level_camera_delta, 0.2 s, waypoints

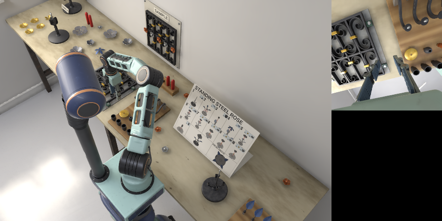R -295 1369 1162, -1 100 2, 64 2 -77, 48. Base. Camera 1468, 0 80 60, 100 0 0

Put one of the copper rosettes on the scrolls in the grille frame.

R550487460499504499500 B500500500
